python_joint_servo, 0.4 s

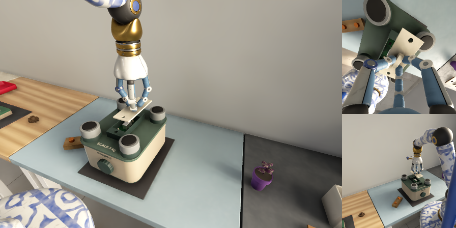R joints -49 16 -51 106 14 64 76, 465 41 219, 1 -1 -100, 12 -99 1, 16, tips 0 -16 147, 13 8 146, -14 8 145. Torso joints 541. Base. Camera 133 -267 495, 72 39 -57, 51 -86 5
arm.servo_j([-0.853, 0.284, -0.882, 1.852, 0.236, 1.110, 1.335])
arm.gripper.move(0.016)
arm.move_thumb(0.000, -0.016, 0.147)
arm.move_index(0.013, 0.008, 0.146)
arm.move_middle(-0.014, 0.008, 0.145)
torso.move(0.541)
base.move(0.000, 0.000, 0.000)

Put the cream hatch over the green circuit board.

arm.servo_j([-0.923, 0.238, -0.879, 1.921, 0.207, 1.071, 1.419])
arm.gripper.move(0.001)
arm.move_thumb(0.000, -0.010, 0.144)
arm.move_index(0.007, 0.004, 0.143)
arm.move_middle(-0.008, 0.005, 0.143)
